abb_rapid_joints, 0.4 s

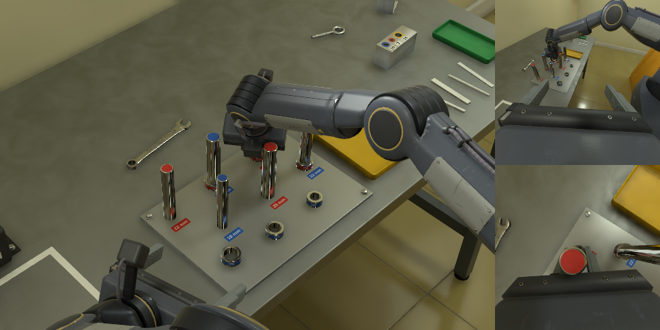R joints 1 81 -4 34 136 -54 69, 741 -264 21, 28 -33 -90, -75 -66 1, 28. L joints 12 11 -7 121 60 61 49, 410 135 297, 29 -87 -40, -95 -32 1, 110. Torso joints 541. Camera -96 505 1100, 53 -47 -70, -65 -76 2
T_ROB_R: MoveAbsJ [0.5,80.8,-3.8,34.3,135.7,-53.6,68.9], vmax, fine, tool0;
T_ROB_R: g_MoveTo 27.9;
T_ROB_L: MoveAbsJ [11.8,11.2,-6.9,121.2,59.7,60.9,49.4], vmax, fine, tool0;
T_ROB_L: g_MoveTo 110.0;
Set_torso [540.6];

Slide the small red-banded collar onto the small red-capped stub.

T_ROB_R: MoveAbsJ [0.6,81.1,-3.8,34.5,135.5,-52.8,69.4], vmax, fine, tool0;
T_ROB_R: g_MoveTo 43.9;
